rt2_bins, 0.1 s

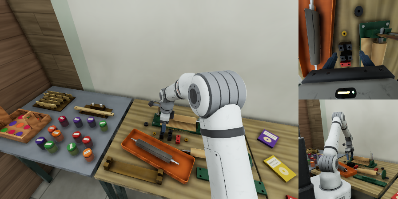R 521 342 95, 0 0 -100, 98 21 0, 72. Camera 0 188 728, 70 34 -63, 44 -90 0

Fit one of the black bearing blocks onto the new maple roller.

0 126 129 124 128 128 128 88
